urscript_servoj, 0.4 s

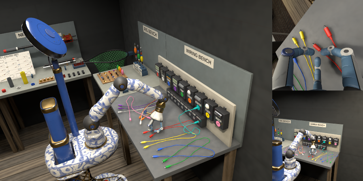R joints 6 38 -3 90 -14 80 -26, 448 -122 857, -49 -20 -85, 79 33 -53, 19, tips 0 -18 132, 15 9 132, -15 9 133. Torso joints 439. Base. Camera -45 -1334 1930, 28 83 -49, 92 -37 -10
servoj([0.0988, 0.6696, -0.0603, 1.5625, -0.2395, 1.4011, -0.4479])
rq_move(220)
set_thumb([0.000, -0.018, 0.132])
set_index([0.015, 0.009, 0.132])
set_middle([-0.015, 0.009, 0.133])
set_torso([0.439])
set_base([0.000, 0.000, 0.0000])

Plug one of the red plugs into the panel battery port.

servoj([0.1043, 0.7043, -0.0629, 1.5875, -0.2384, 1.3436, -0.4335])
set_middle([-0.015, 0.009, 0.132])
